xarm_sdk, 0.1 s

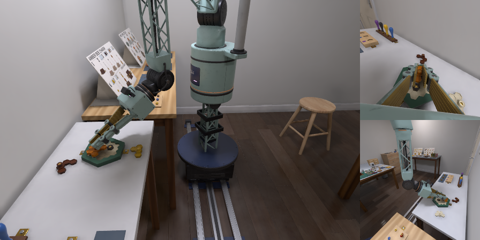R 773 447 858, 83 19 -53, 23 -97 0, 15. Base. Camera 745 1137 1316, -35 -78 -51, -91 41 -1
arm.set_servo_cartesian([773.0, 446.6, 857.8, 179.9, -58.2, 13.1])
arm.set_gripper_position(75)
base.move(0.0, 0.0, 0.0)

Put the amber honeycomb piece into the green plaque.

arm.set_servo_cartesian([772.0, 446.5, 853.8, 179.9, -58.2, 13.1])
arm.set_gripper_position(2)
